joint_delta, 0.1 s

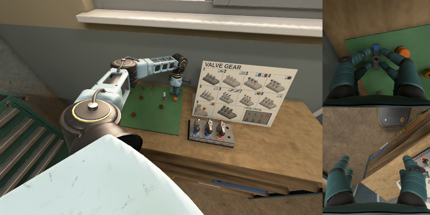R joints -5 135 22 118 -44 80 125, 376 -262 305, 0 0 -100, 0 100 0, 112, tips 19 -66 131, 19 66 131, -19 66 131, -19 -66 131. L joints 69 56 -78 62 -98 80 -145, 538 452 25, 0 0 -100, -87 -50 0, 19, tips 19 18 131, 19 -18 131, -19 -18 131, -19 18 131. Torso joints 691. Base. Head 51 50. Camera 102 60 566, 40 50 -77, 78 -63 0

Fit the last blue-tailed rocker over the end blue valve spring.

L500500500500500500500491t500496500i500505500m500504500r500495500 B500500500
